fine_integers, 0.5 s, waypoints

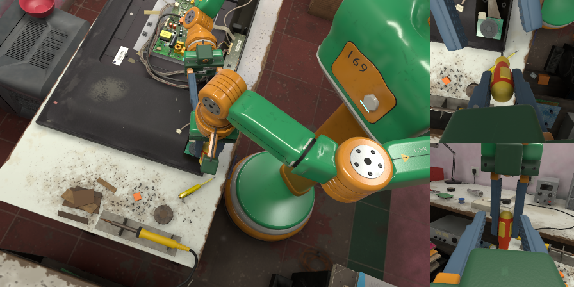R 357 -111 199, 34 94 1, 94 -34 -2, 42. L 389 -50 153, 0 -1 -100, -87 49 -1, 25. Camera 546 140 771, -27 -30 -92, -88 45 11
35696,-11090,19920,-14625,-10019,-14549,4174,38871,-5029,15342,-15884,27095,-134,2481

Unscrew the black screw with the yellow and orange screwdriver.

35847,-11151,19833,-14626,-10007,-14540,4174,38989,-5186,15698,-23584,20912,-59,0
